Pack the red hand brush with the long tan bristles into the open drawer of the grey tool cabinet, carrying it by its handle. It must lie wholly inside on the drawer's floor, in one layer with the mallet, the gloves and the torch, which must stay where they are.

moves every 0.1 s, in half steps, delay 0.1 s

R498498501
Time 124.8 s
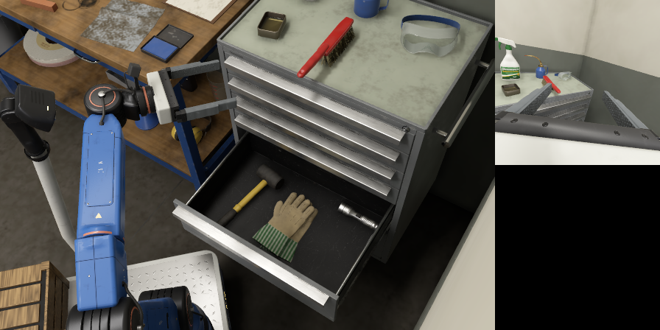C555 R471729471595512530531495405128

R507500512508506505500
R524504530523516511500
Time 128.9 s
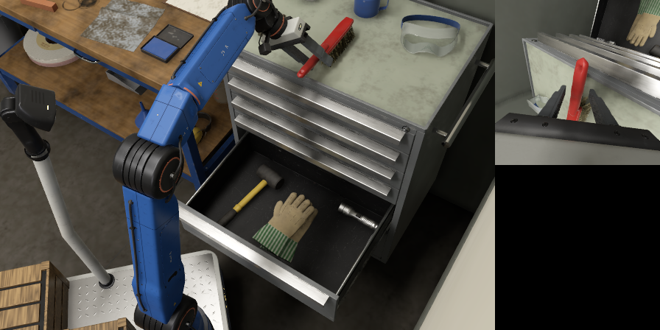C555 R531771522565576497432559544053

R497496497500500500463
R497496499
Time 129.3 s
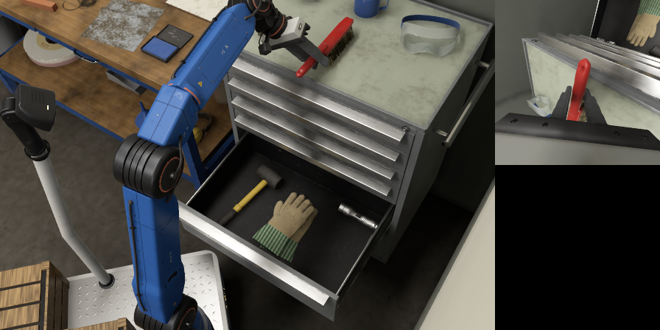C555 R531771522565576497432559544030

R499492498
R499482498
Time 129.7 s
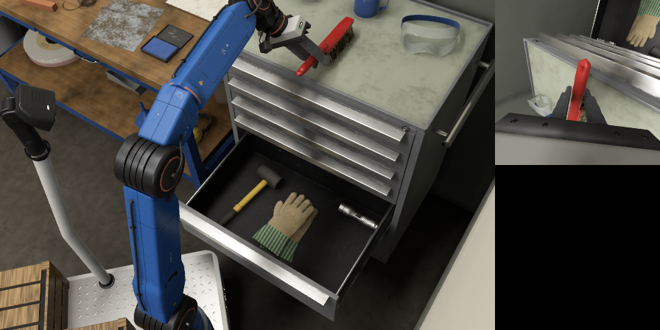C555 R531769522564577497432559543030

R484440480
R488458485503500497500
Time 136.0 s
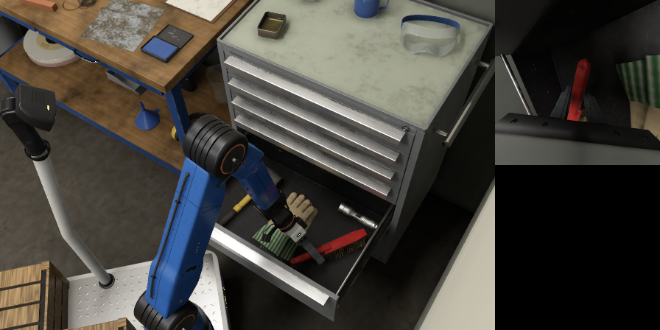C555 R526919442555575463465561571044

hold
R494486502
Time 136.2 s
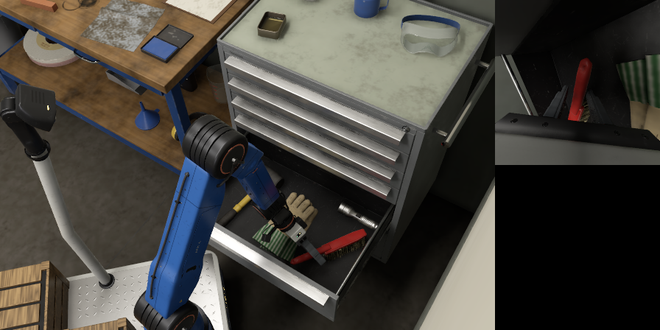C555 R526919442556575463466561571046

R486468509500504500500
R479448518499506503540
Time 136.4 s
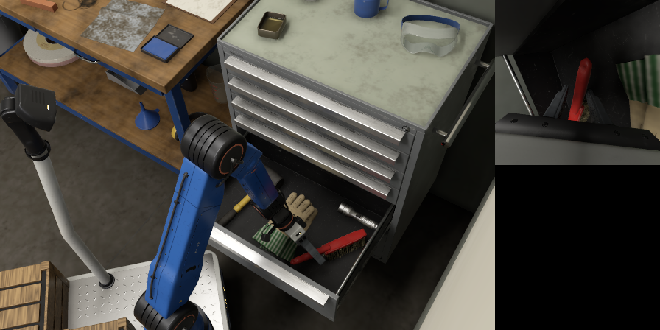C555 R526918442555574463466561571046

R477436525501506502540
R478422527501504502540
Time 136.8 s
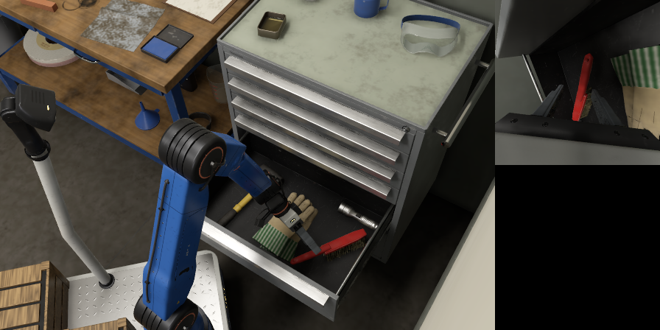C555 R521903448553575461467560573084

R486402507499498498540
R488402502499496498540
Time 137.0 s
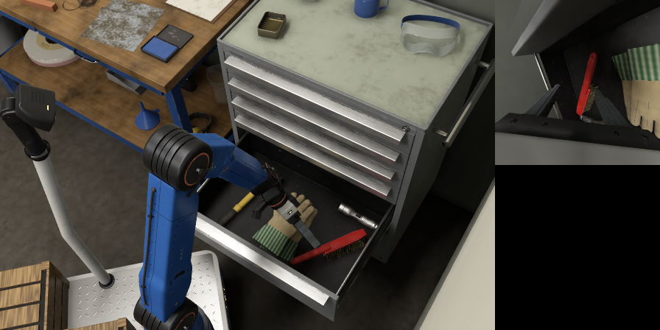C555 R519893449553575461467561573086

R489402500499496498540
R491408499499496498521
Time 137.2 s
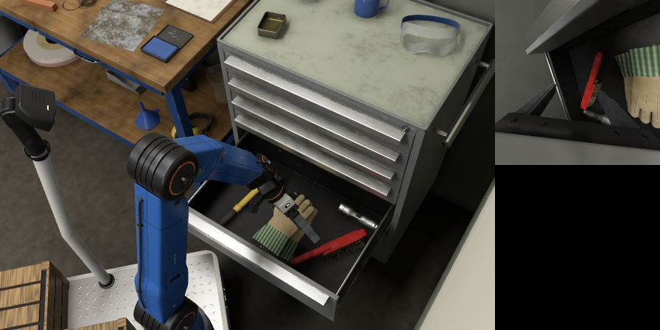C555 R518883449555575462466561572122

R493416498499496498500
R495438498
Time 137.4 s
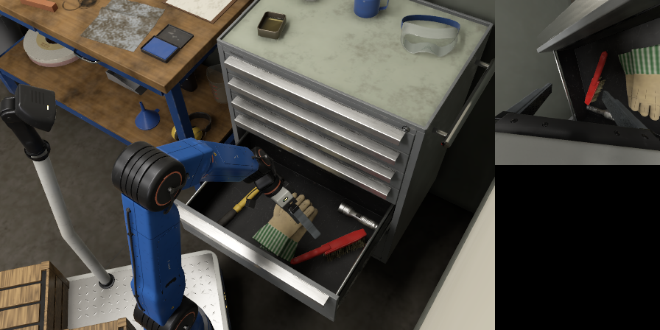C555 R517873449556575463465561571126

R497468499
R499492498
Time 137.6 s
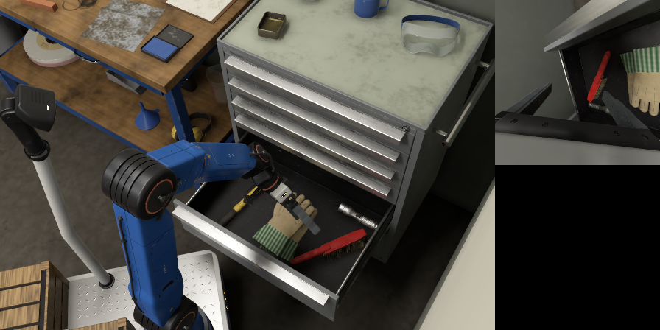C555 R517868449556574464465561571128

hold
hold
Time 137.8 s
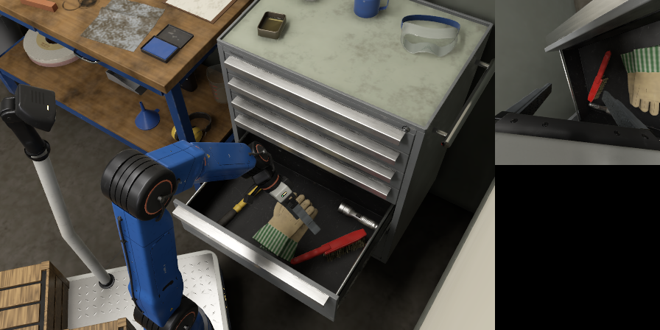C555 R517868449556574463465561571128

hold
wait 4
R499498503
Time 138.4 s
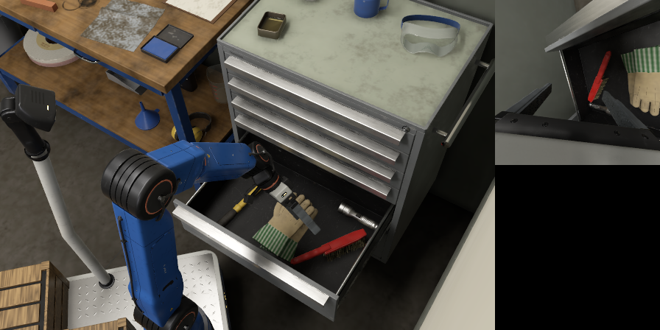C555 R517868449556574463465561571128

hold
hold
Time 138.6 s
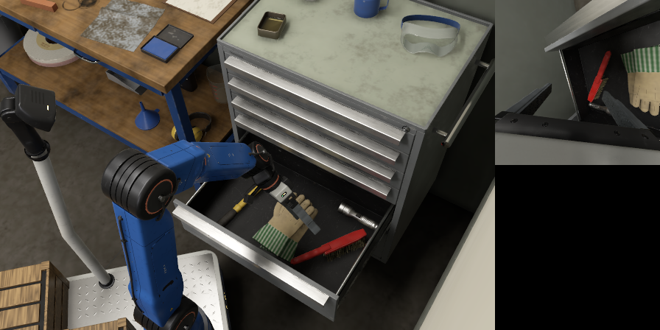C555 R517868449556574463465561571128

hold
hold
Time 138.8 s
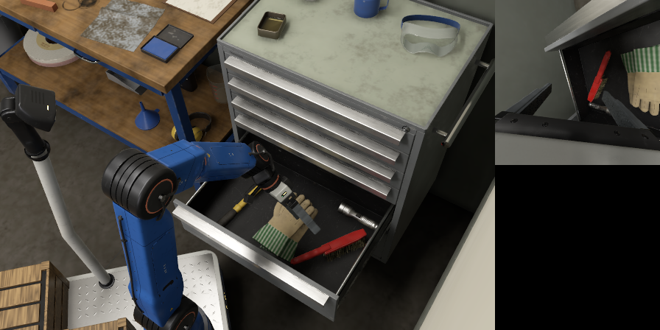C555 R517868449556574463465561571128

hold
hold
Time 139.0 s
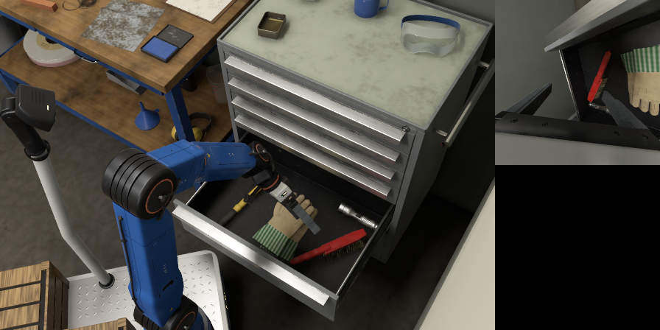C555 R517868449556574463465561571128

hold
hold
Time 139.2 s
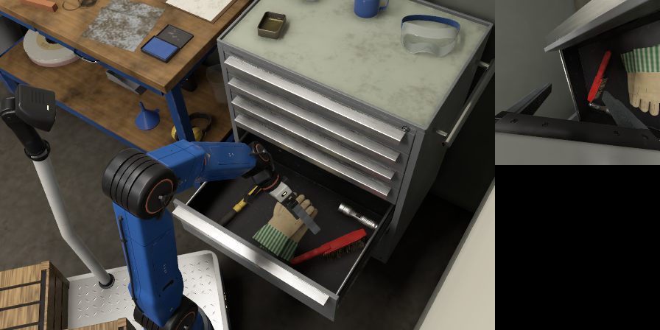C555 R517868449556574463465561571128

hold
hold
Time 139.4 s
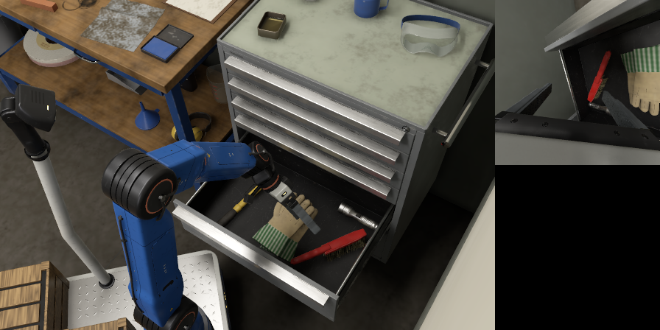C555 R517868449556574463465561571128

done
